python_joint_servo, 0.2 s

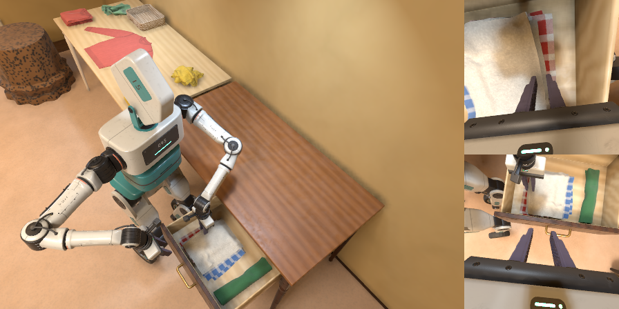R joints 107 81 -110 123 -76 68 -35, 380 -268 881, 10 36 -93, 96 -29 -1, 40. L joints 74 4 -115 86 -106 63 -18, 370 -19 636, 0 0 -100, -96 29 0, 22. Torso joints 305. Base. Camera 874 -540 2118, -36 53 -77, 80 59 3
right.servo_j([1.869, 1.411, -1.923, 2.141, -1.335, 1.180, -0.607])
right.gripper.move(0.040)
left.servo_j([1.290, 0.074, -2.016, 1.493, -1.843, 1.100, -0.312])
left.gripper.move(0.022)
torso.move(0.305)
base.move(0.000, 0.000, 0.000)

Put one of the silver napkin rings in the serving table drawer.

left.servo_j([1.296, 0.080, -2.017, 1.523, -1.850, 1.106, -0.289])
